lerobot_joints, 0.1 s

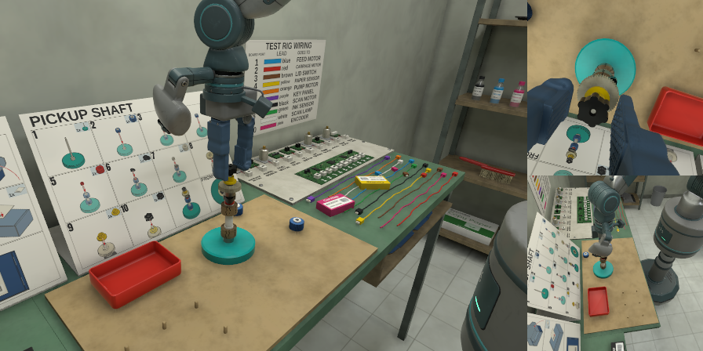R joints -14 40 88 0 52 26, 625 151 986, 0 0 -100, 19 98 0, 38. Torso joints 221. Base. Camera 283 630 1248, 43 -80 -41, -87 -50 6
{"j1.pos": -14.3, "j2.pos": 39.5, "j3.pos": 88.2, "j4.pos": -0.1, "j5.pos": 51.9, "j6.pos": 25.6, "grip.pos": 42, "t1.pos": 221.3, "forward.pos": 0.0, "left.pos": 0.0, "turn_left.pos": 0.0}

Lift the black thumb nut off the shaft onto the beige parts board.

{"j1.pos": -13.7, "j2.pos": 40.2, "j3.pos": 86.9, "j4.pos": 0.0, "j5.pos": 52.2, "j6.pos": 53.9, "grip.pos": 42, "t1.pos": 221.3, "forward.pos": 0.1, "left.pos": 0.1, "turn_left.pos": 0.0}
